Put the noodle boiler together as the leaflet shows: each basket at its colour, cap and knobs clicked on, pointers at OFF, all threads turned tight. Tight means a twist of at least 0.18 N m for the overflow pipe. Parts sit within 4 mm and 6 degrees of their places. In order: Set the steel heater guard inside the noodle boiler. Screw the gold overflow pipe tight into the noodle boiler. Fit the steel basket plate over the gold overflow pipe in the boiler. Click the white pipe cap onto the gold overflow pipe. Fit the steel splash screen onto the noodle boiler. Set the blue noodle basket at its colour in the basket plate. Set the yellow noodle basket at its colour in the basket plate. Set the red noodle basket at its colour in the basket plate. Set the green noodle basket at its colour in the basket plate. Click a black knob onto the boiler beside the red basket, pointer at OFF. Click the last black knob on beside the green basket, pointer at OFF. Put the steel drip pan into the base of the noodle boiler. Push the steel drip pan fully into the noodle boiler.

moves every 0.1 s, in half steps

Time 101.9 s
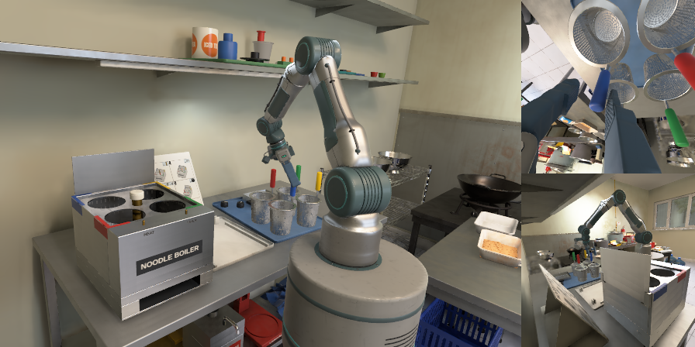C516 R543603581546589503492501600046e542485510

R504518496
hold
R502500498
hold
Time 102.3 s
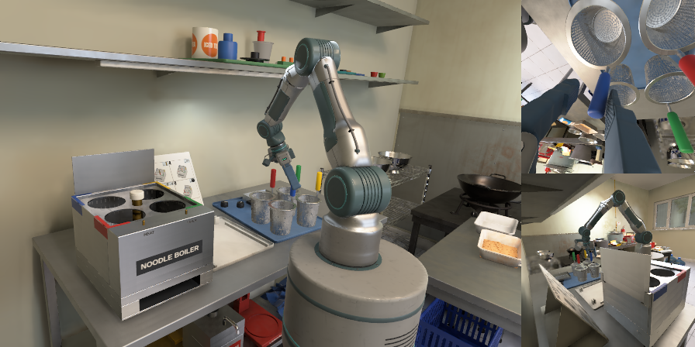C516 R544605581546589503492501600046e541486511

hold
hold
R501494494
R501492492502500502460
R501494492502500502460
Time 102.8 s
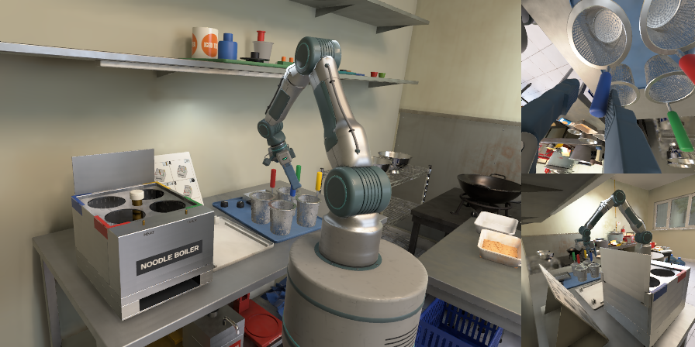C516 R544604580545589504492500600046e542485510

R500496496500500500460
hold
R498498498500500500468
hold
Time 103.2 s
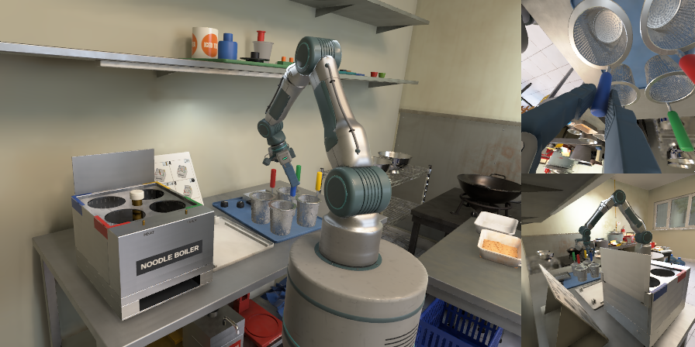C516 R544604580545589503492500600021e542485510

R500496498
R502486496
R505470492
R503448484
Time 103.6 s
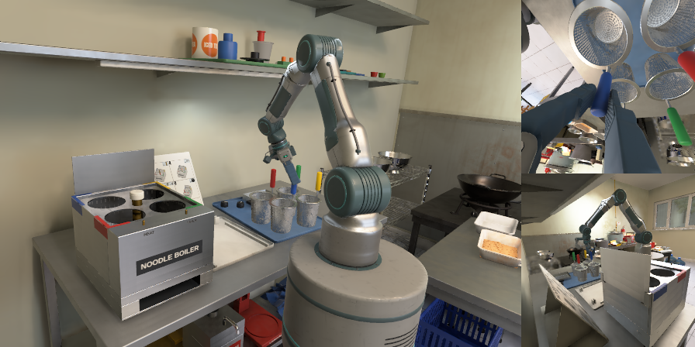C516 R544600579545589504492500600021e543484509

R500428476500498500500
R483416462500492500500
R464412451500484500500
R443412435500476500500
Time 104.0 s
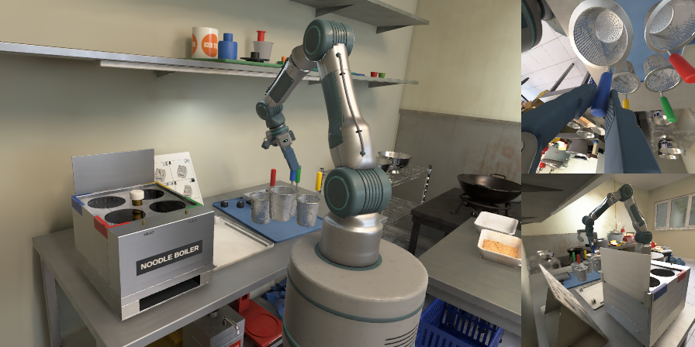C516 R540584571545589508484499599021e545476496

R428416427500470500500
R416422420498466500500
R411428419498462499500
R407434417497458501500
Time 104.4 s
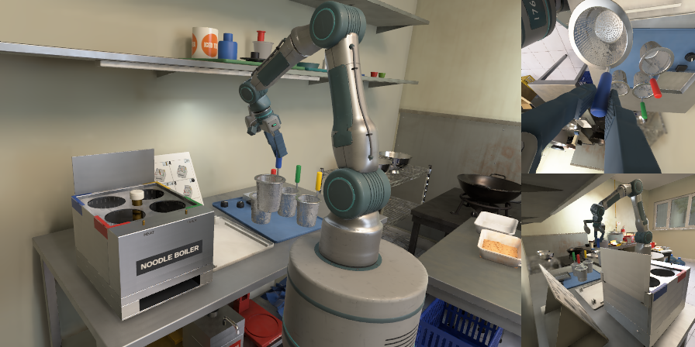C516 R522568555542589519459500591021e547469478

R407436416499454502500
R404440415499452502500
R403446414497450501500
R400450417497446500500
